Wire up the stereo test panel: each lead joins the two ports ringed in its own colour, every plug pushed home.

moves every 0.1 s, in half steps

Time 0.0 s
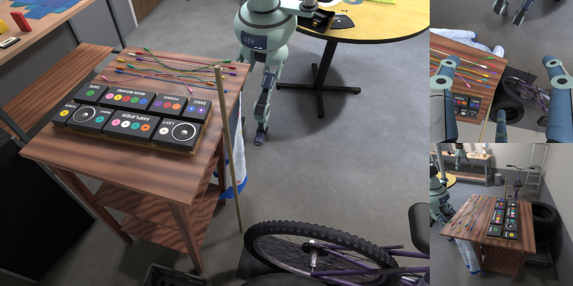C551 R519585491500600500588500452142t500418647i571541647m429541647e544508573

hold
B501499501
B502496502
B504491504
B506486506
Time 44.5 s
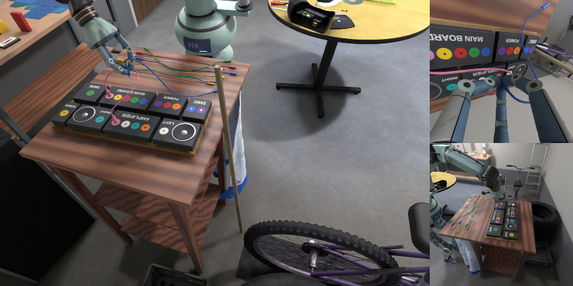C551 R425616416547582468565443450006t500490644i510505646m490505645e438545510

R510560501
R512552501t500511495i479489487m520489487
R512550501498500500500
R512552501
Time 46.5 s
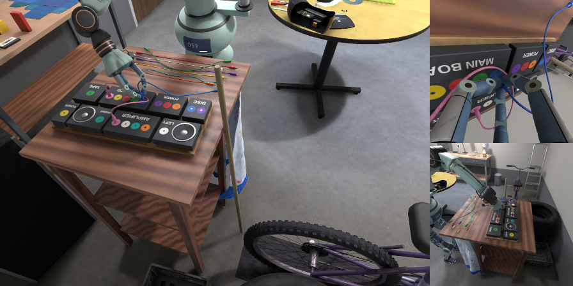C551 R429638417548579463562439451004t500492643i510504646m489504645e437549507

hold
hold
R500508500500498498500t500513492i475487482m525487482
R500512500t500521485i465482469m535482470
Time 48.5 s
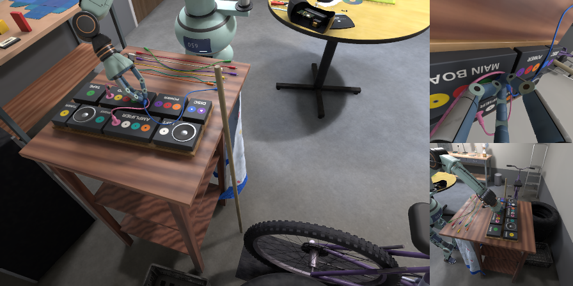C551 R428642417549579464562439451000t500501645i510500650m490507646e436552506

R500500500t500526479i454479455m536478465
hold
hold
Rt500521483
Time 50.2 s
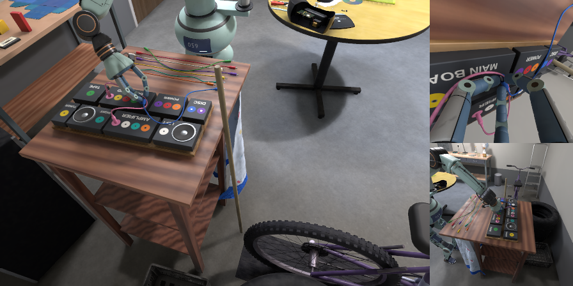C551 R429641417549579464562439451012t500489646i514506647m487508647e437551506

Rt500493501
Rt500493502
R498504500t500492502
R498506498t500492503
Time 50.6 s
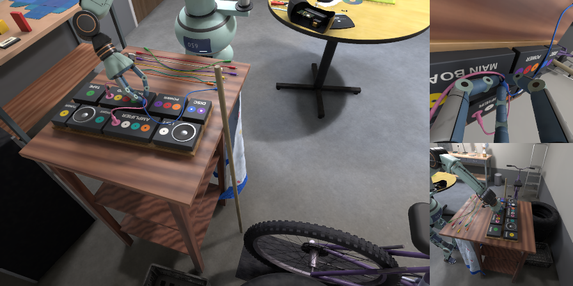C551 R429641417549579464562439451014t500487644i514508647m486508647e437551506

R500502496505500508500
R504496496513500519500t500491504
R504492494517500523500t500491504
R504488494518500525500t500492504
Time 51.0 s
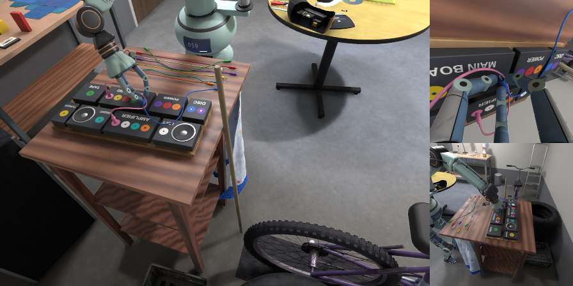C551 R429640416540587470568450447017t500483646i514508647m486508647e440550506

R506486496518500525500
R506486496518500525500t500500501
R506486494518500525500t500505499
R506486494517500523500t500506498
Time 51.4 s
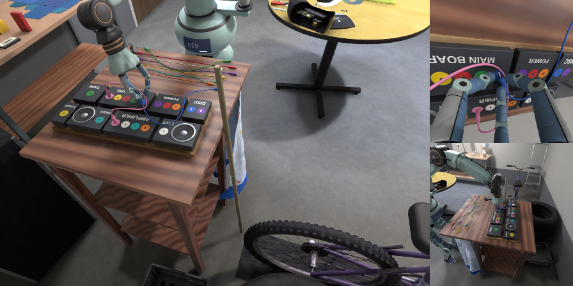C551 R430638416523596483576472441019t500480648i514508647m486508647e446550503

R504490496511500517500
Rt500502499
hold
hold
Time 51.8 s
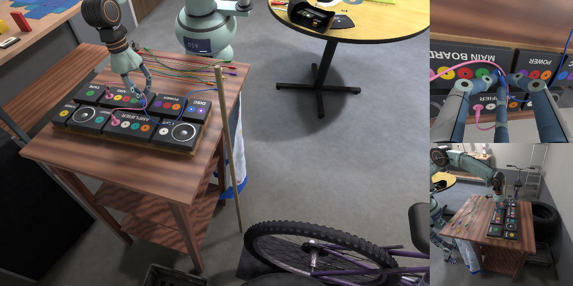C551 R430636416516598488578480440016t500484647i514508647m486508647e448551502

R506498492t500504500i497498500m503498500
R513496489t500505500i495498500m505497500
R511496491t500505500i495498500
Rt500505500i495498500m505497500
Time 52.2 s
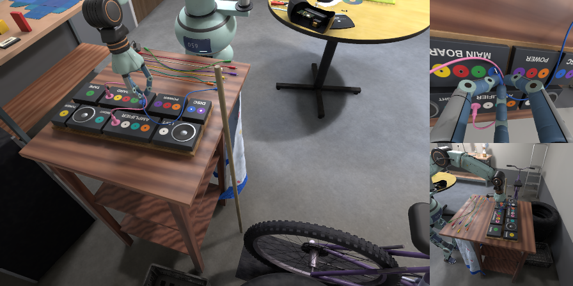C551 R432636414516598488578480440009t500488647i511506647m489506647e449552501

Rt500505500i495497500m505497500
R498500502t500505500i495497500m505497500
R490502507t500503498i496497497m505497497
R483504513t500507496i491495494m509494494
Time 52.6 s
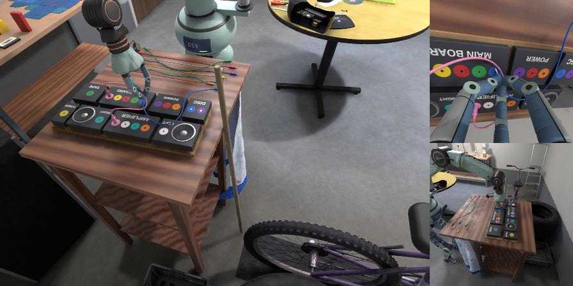C551 R431636414516598488578480440000t500492647i507504648m493504648e448551501

R487508511t500505497i494496496m507496496
R494514504t500505498
R500514500m506497497
R500512500
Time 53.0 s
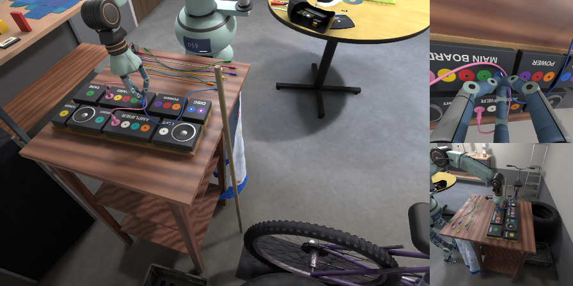C551 R429638416516598488578480440000t500493647i507504647m494504647e448551502

Rt500505498i494497497
hold
hold
R500482500t500503498i495497497m505497497
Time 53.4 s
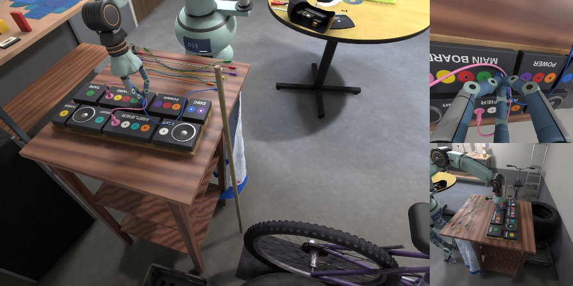C551 R429639416516598488578480440000t500493647i507504647m494504647e447551502

R500462500t500497499i501500499m499501499
R500454500t500490500i507504500m492504500
R500454500t500490500i509505500m491505500
R500454500
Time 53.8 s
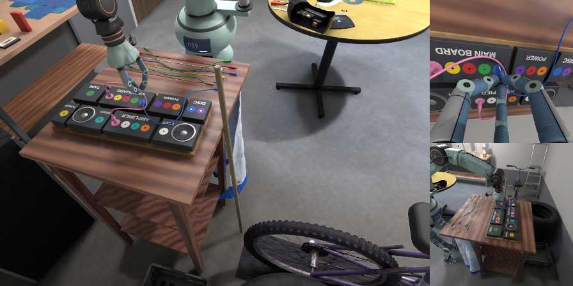C551 R429630416516598488578480440012t500485647i512507646m488507647e448549503

R500458500
R500476500m498501500
hold
hold
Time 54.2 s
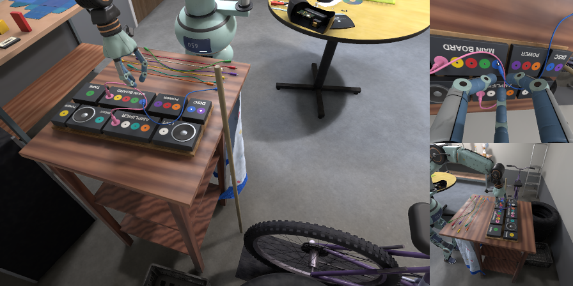C551 R429624416516598488578480440020t500482647i516509647m485509647e448547504

hold
hold
R502500504 B502500500
R504500508 B505500500
R503500512 B508500500
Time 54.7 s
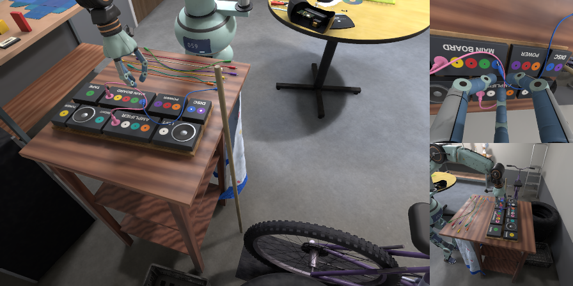C551 R429624416516598488578480440020t500482647i516509647m484509647e448546504

R505502516 B510500500
R507502522 B512500500
R506498526 B513500500
R507500524 B514500500
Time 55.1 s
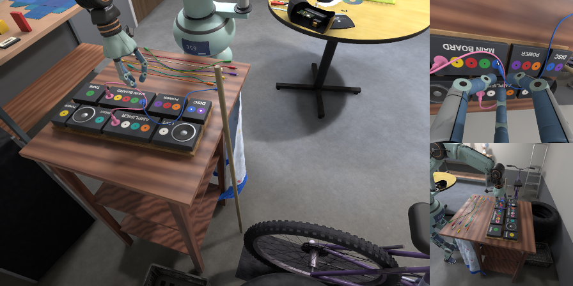C551 R429624416516598488578480440020t500482647i516509647m484509647e448541503

R507500522 B513500500
R507500522 B512500500
R505500518 B510500500
R503500514502500500500 B507500500
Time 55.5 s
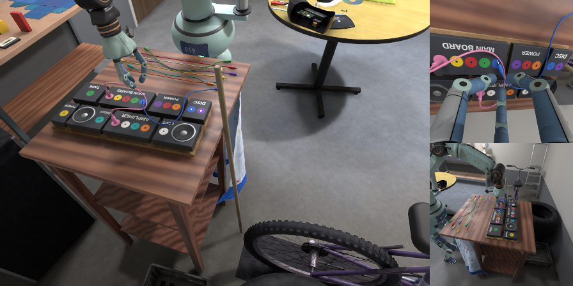C551 R429624415516598488578480440020t500482647i516509647m484509647e448537501

R502500508 B504500500
hold
hold
hold
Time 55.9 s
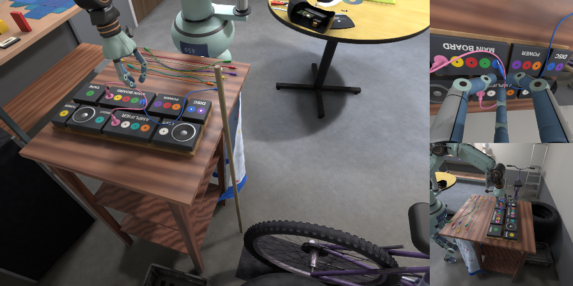C551 R429624415516598489578480440020t500482647i516509647m484509647e448537501

hold
hold
hold
hold
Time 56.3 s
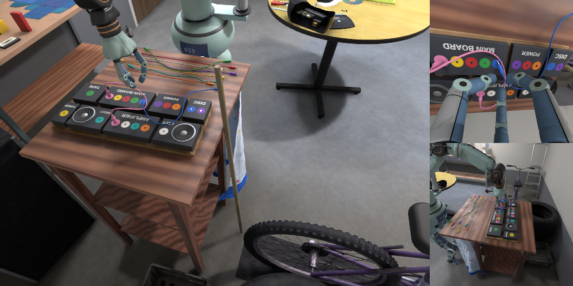C551 R429624415516598489578480440020t500482647i516509647m484509647e448537501

hold
hold
hold
hold
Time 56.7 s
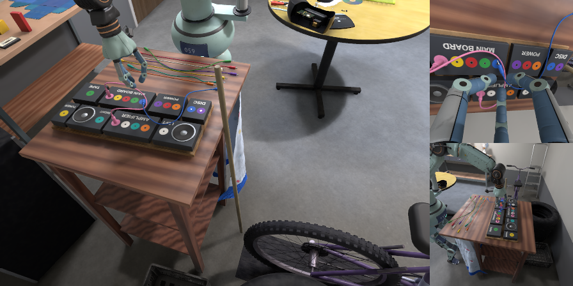C551 R429624415516598489578480440020t500482647i516509647m484509647e448537501

hold
hold
hold
hold
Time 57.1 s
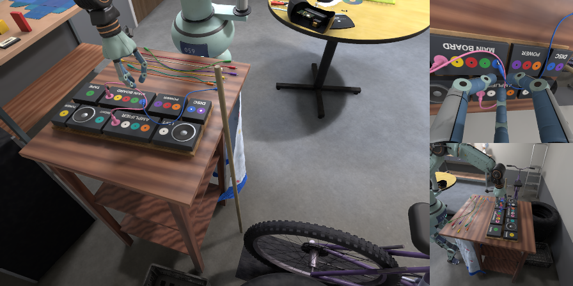C551 R429624415516598489578480440020t500482647i516509647m484509647e448537501

hold
hold
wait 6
R502508494510516507500
R507514486517532511500
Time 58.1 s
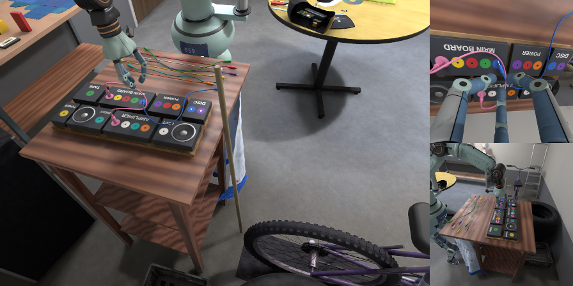C551 R429625415514599491575484436020t500482647i516509647m484509647e448538499

R509518483521536513500
R507518482521536515500
R507518484521536515500
R507518484521536513500
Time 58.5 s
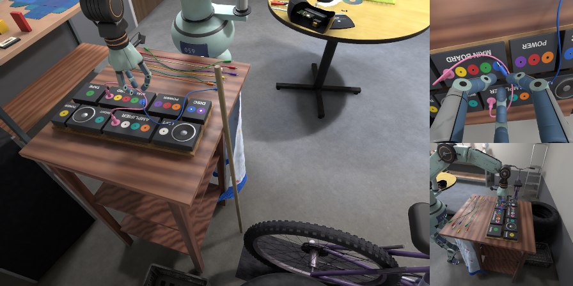C551 R431629412502600505555503416020t500482647i516509647m484509647e451547491

R507518482521536513500
R507518482521536513500
R507518484519532513500
R505516484517530513500
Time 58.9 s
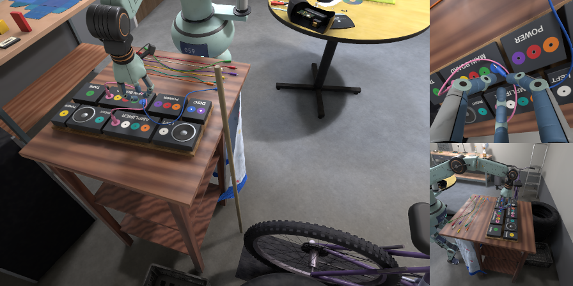C551 R432632408496598520530521407020t500482647i516509647m484509647e452564481

R503512490513524509500
hold
R500502500
R502500500500500500500
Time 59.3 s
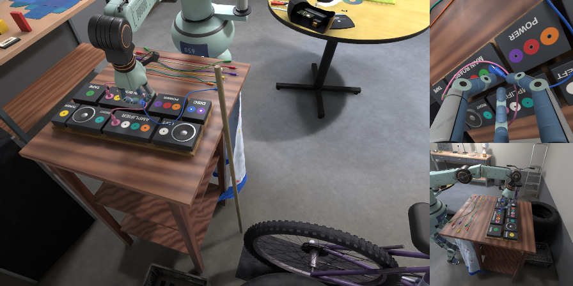C551 R432634407495596527519527406020t500482647i516509647m484509647e453578476

hold
R500500500
hold
hold
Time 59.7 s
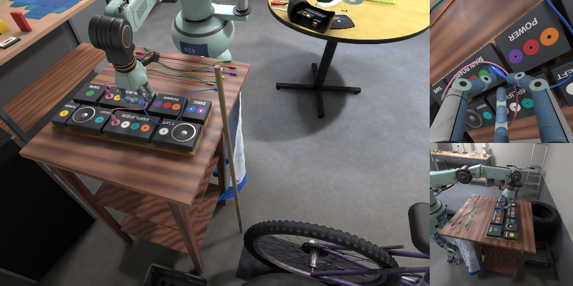C551 R432634408495596527518527406020t500482647i516509647m484509647e453578476

hold
R500510504500502500500
R499518510500504500500
R500520508500504500500
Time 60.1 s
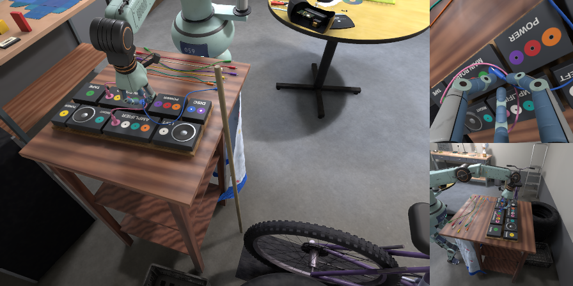C551 R432636408495596527517528405020t500482647i516509647m484509647e453575477

R500520504
R500522500500502500500
R500518500
R500512502
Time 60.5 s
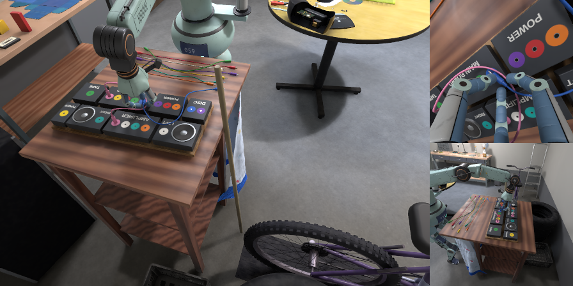C551 R432640409496596527516527405020t500482647i516509647m484509647e453574477

R500506506
R498502506
R498502506
Rt500499500
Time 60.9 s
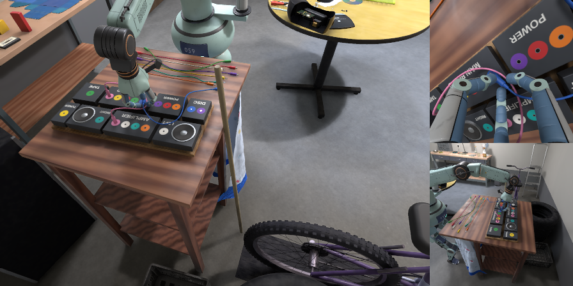C551 R432641410495596527516527405020t500482646i516509647m484509647e452571478

hold
R500500500
hold
Ri495498500m505497500
R500504504
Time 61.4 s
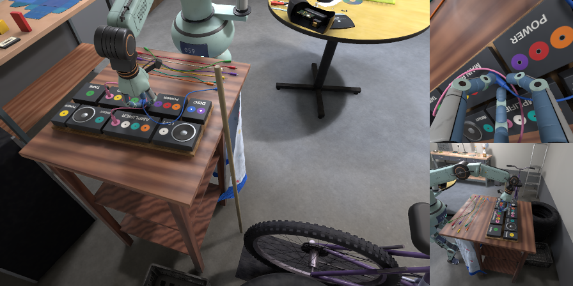C551 R432641410496596527516527405020t500481646i515509647m485509647e452571478

R500506506i495497500m505497500
R500504508502500500500m505497500
R498506508t500503499i495497497m504498498
R498504506t500507497i490494494m508496495
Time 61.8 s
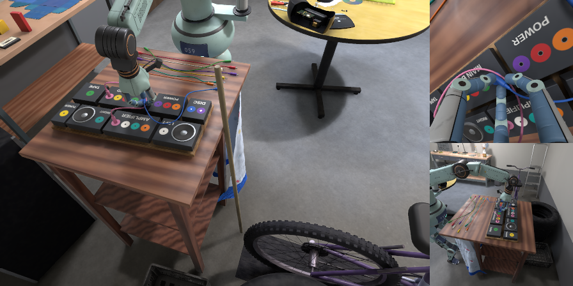C551 R432641412495596527516528405015t500481646i514508648m490505647e452569479

R498502504t500507498
R498494502
R498482502
R498468502
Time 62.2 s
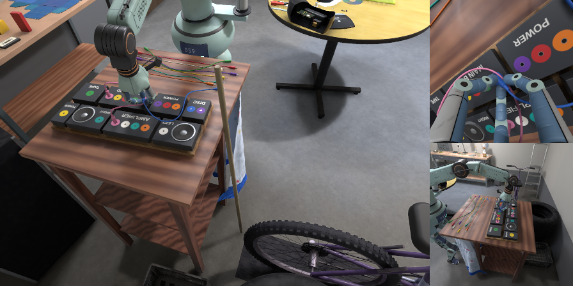C551 R432641412495596528516528405010t500485645i512506647m491505645e452568479

R500460500t500502499i493497497m505498498
R500472500t500501499i494498497m504499498
R500490500
Ri494498498
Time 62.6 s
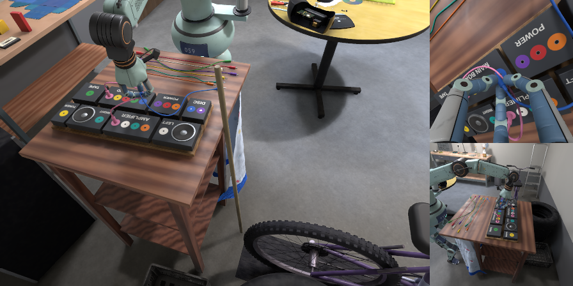C551 R432634412495596528516528405010t500485645i511505646m490504646e452566480

hold
hold
hold
hold
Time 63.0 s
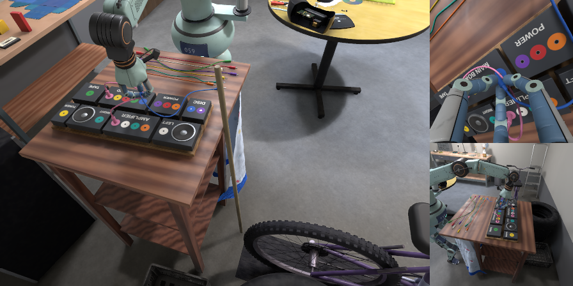C551 R432634412495596528516528405010t500485645i511505646m490504646e452567480

hold
hold
R500500504484500497500t500503499i493497496m507498497
R498500508468498496500t500505498i491495495m509496496
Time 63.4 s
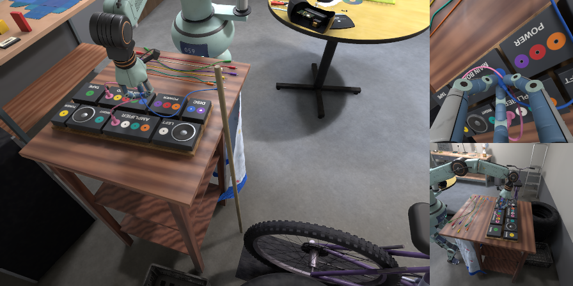C551 R432635412496597523516524404010t500485645i511505646m490504646e452562482

R497496514462498496500i490495494m510496495
R497498512460498496500t500506497i488494493m511495494
R497500510462498496500t500507497i487494493m512495493
R497502510462498494500i487494493m513494493
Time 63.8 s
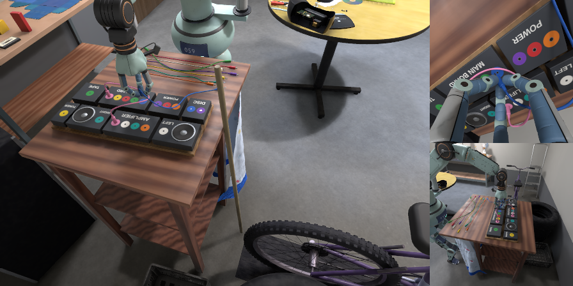C551 R431634414499600495518495402008t500486645i510505646m490504645e452540496

R497502510460498494500t500507497
R497502510462498494500
R497504512462498496500m513495493
R497504510464500496500t500504498i491496495m509497495
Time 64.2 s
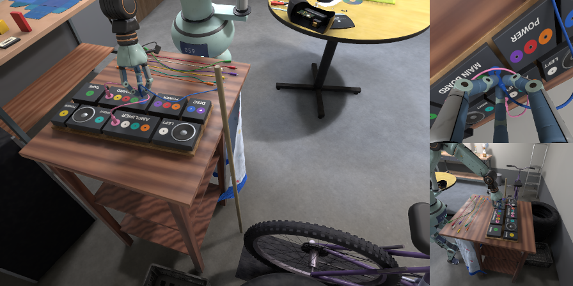C551 R431635415503594466519466408007t500486645i510504646m490503646e452530507

R496502506478500497500i490496495
Ri491496495
hold
hold
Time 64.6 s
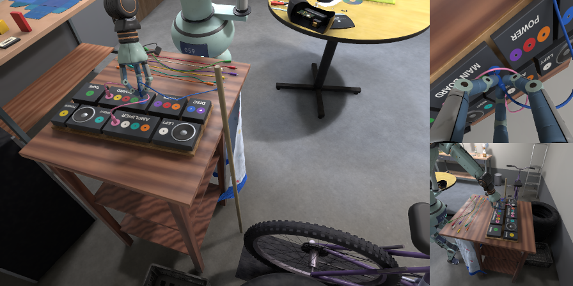C551 R430635415504590457518457411008t500486645i510504646m490503645e451528509

hold
R498504502494498496500
R496508502491498491500
R496510502492498494500
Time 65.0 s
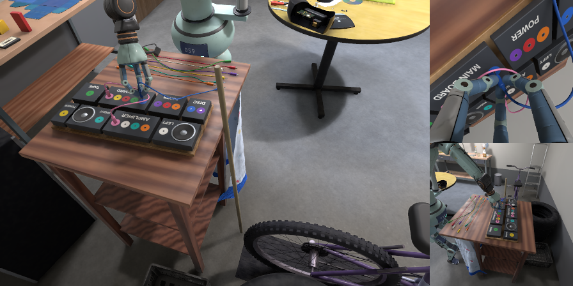C551 R430636416507589455518454413008t500486645i510505646m490503645e450528510

R498508498
R500510498
R500510500
R500506500
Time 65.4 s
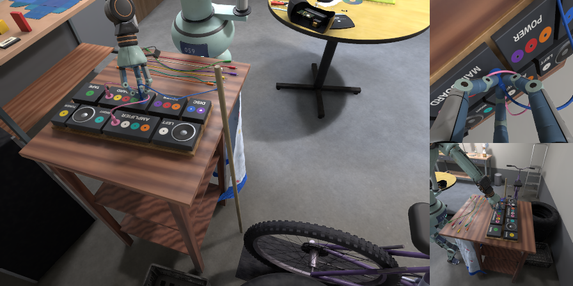C551 R430638415509588453518452414008t500486645i510505646m490503645e450529509

hold
Rt500505498i489495495m510496495
Rt500506498i488494494m512495494
R500504500t500507497i487494493m513495493
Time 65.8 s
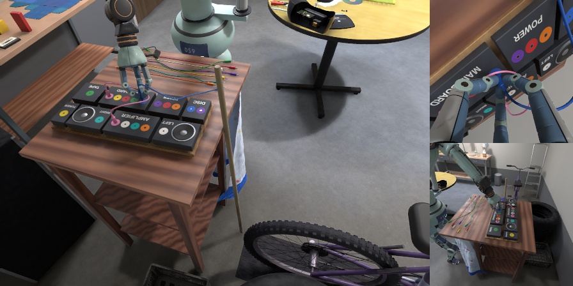C551 R430638415509588453518452414008t500486645i510505646m490504645e450529509

R500508500
R500512500502500498500t500507497m513494493
R500512500
R500508500
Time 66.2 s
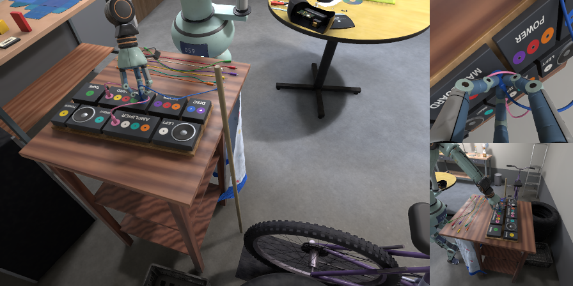C551 R430639415509588453517452414007t500487645i510505646m490504646e449530508

hold
hold
hold
R500510500500500500500t500509495i483491490m517492490
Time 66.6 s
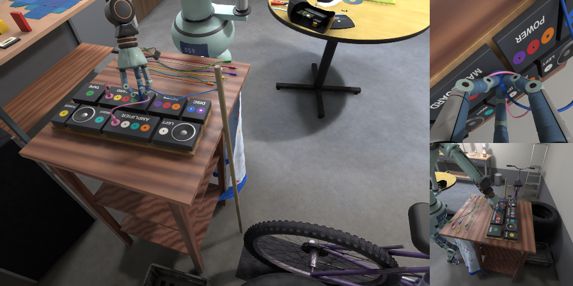C551 R430639416509588453517452414007t500487645i510505646m490504646e449529508

R500516500t500518490i474485480m526486480
R500518500t500522486i468482473m532483473
R502520500i468481472
R502520498m532482473
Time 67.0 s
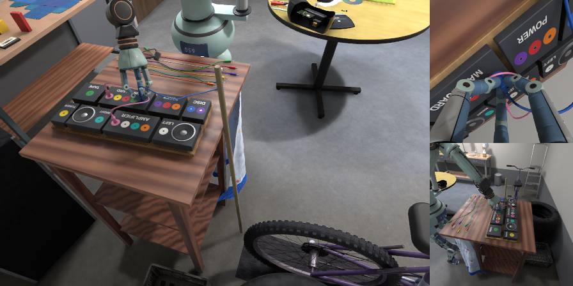C551 R430640416509588453517452414005t500490643i509506646m491505645e449530508

hold
hold
hold
hold
